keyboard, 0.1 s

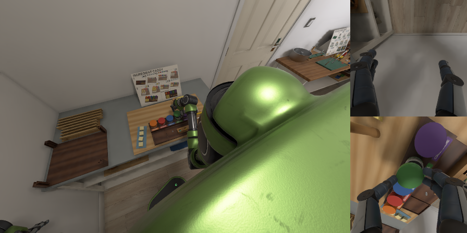R 14 760 563, -11 99 8, 79 14 -60, 50, tips 0 -31 144, 12 36 146, -12 36 146. L -640 787 -178, -14 99 2, 25 6 -97, 126, tips 0 75 145, 12 -74 147, -12 -74 147. Base. Head -45 55. Camera 871, 0 82 57, 100 0 0

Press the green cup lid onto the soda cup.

R> f2 x15
